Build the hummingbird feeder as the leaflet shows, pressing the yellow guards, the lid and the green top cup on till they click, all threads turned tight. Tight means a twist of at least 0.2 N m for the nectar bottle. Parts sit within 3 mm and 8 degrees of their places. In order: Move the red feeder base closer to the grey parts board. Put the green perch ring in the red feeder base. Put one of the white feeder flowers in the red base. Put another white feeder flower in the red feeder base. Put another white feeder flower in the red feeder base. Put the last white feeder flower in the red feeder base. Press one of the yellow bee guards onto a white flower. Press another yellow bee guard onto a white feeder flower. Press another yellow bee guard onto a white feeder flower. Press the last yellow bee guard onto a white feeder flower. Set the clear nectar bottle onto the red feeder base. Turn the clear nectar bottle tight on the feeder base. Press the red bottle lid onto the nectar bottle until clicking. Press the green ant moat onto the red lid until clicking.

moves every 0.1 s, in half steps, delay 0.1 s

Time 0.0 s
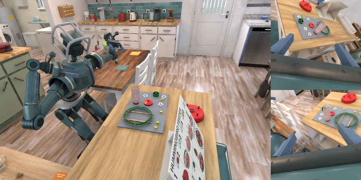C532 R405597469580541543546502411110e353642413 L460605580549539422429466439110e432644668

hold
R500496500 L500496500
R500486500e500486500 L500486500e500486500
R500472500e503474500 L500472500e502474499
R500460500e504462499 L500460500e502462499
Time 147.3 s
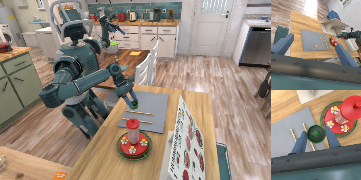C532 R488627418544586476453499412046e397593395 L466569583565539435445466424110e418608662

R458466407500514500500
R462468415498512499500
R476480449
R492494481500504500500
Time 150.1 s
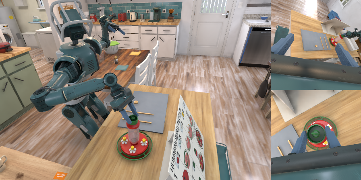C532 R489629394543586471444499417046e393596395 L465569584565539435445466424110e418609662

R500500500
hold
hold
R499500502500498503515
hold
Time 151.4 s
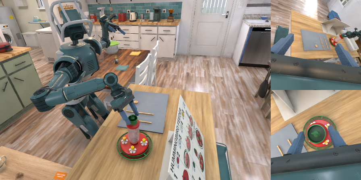C532 R489628394542586471445499417061e393595395 L466569583565539435445466424110e418608662

R475452519
R443466545
R420482562
R414490570
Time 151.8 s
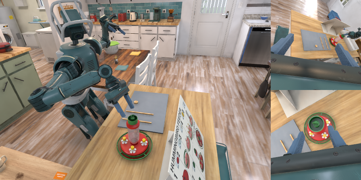C532 R478620402542586471445499416061e388596395 L466569583565539435445466424110e418608662

R420494565
R430496555
R451498538
R477500517
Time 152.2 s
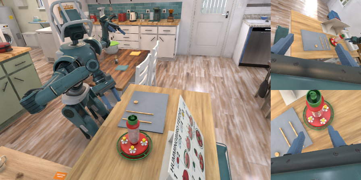C532 R464619414542586471445499416061e379599396 L466569583565539435445466424110e418608662

hold
hold
hold
hold
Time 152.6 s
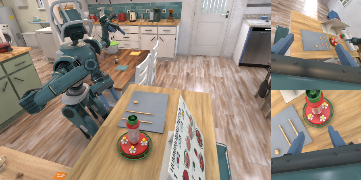C532 R464619414542586472445499416061e379599396 L466569583565539435445466424110e418608662

hold
hold
hold
hold
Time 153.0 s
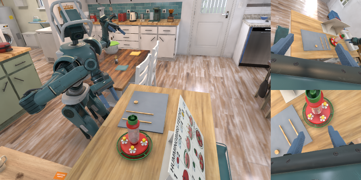C532 R464619414542586472445499416061e379599396 L466569583565539435445466424110e418608662

hold
hold
hold
hold
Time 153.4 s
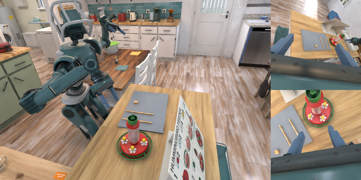C532 R464619414542586472445499416061e379599396 L466569583565539435445466424110e418608662

done
